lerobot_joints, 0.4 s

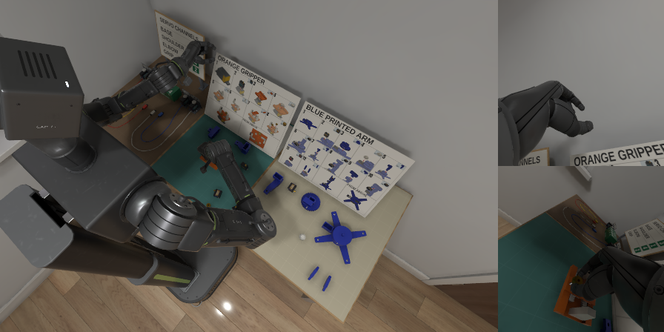R joints 27 29 -64 112 47 -60 -18, 347 25 88, 1 0 -100, 14 99 1, 4, tips 13 28 104, 13 52 105, 6 37 54, -9 36 49, -18 35 44. L joints 26 34 -32 124 -16 -54 75, 586 141 391, 79 -30 -54, -61 -27 -74, 13, tips 13 -21 105, 13 -58 106, 5 -36 62, -9 -34 55, -18 -33 50. Torso joints 843. Base. Camera 80 -445 1049, 32 29 -90, 61 -79 -4
{"right_j1.pos": 27.1, "right_j2.pos": 28.8, "right_j3.pos": -64.4, "right_j4.pos": 111.5, "right_j5.pos": 47.0, "right_j6.pos": -60.1, "right_j7.pos": -17.9, "right_grip.pos": 6, "right_thumb_x.pos": 12.9, "right_thumb_y.pos": 27.7, "right_thumb_z.pos": 104.1, "right_index_x.pos": 12.9, "right_index_y.pos": 52.4, "right_index_z.pos": 104.9, "right_middle_x.pos": 5.8, "right_middle_y.pos": 37.2, "right_middle_z.pos": 54.1, "right_ring_x.pos": -8.8, "right_ring_y.pos": 35.7, "right_ring_z.pos": 48.5, "right_little_x.pos": -17.8, "right_little_y.pos": 34.7, "right_little_z.pos": 43.7, "left_j1.pos": 26.4, "left_j2.pos": 34.1, "left_j3.pos": -31.8, "left_j4.pos": 124.2, "left_j5.pos": -15.6, "left_j6.pos": -53.6, "left_j7.pos": 75.2, "left_grip.pos": 16, "left_thumb_x.pos": 12.6, "left_thumb_y.pos": -21.5, "left_thumb_z.pos": 104.9, "left_index_x.pos": 12.7, "left_index_y.pos": -57.5, "left_index_z.pos": 105.8, "left_middle_x.pos": 5.5, "left_middle_y.pos": -36.4, "left_middle_z.pos": 62.1, "left_ring_x.pos": -8.7, "left_ring_y.pos": -33.7, "left_ring_z.pos": 55.1, "left_little_x.pos": -18.3, "left_little_y.pos": -33.1, "left_little_z.pos": 49.6, "t1.pos": 843.2, "forward.pos": 0.0, "left.pos": 0.0, "turn_left.pos": 0.0}

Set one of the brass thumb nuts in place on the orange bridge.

{"right_j1.pos": 26.9, "right_j2.pos": 28.8, "right_j3.pos": -64.5, "right_j4.pos": 111.2, "right_j5.pos": 47.0, "right_j6.pos": -59.8, "right_j7.pos": -18.1, "right_grip.pos": 0, "right_thumb_x.pos": 13.1, "right_thumb_y.pos": 34.6, "right_thumb_z.pos": 102.2, "right_index_x.pos": 13.6, "right_index_y.pos": 46.2, "right_index_z.pos": 102.8, "right_middle_x.pos": 5.7, "right_middle_y.pos": 37.2, "right_middle_z.pos": 54.0, "right_ring_x.pos": -9.1, "right_ring_y.pos": 35.9, "right_ring_z.pos": 48.5, "right_little_x.pos": -17.1, "right_little_y.pos": 34.2, "right_little_z.pos": 44.0, "left_j1.pos": 26.4, "left_j2.pos": 34.1, "left_j3.pos": -31.8, "left_j4.pos": 124.2, "left_j5.pos": -15.6, "left_j6.pos": -53.6, "left_j7.pos": 75.2, "left_grip.pos": 16, "left_thumb_x.pos": 12.5, "left_thumb_y.pos": -21.6, "left_thumb_z.pos": 104.9, "left_index_x.pos": 12.6, "left_index_y.pos": -57.3, "left_index_z.pos": 105.8, "left_middle_x.pos": 5.4, "left_middle_y.pos": -36.8, "left_middle_z.pos": 61.5, "left_ring_x.pos": -8.7, "left_ring_y.pos": -33.8, "left_ring_z.pos": 55.1, "left_little_x.pos": -17.9, "left_little_y.pos": -33.1, "left_little_z.pos": 49.1, "t1.pos": 843.2, "forward.pos": 0.0, "left.pos": 0.0, "turn_left.pos": 0.0}
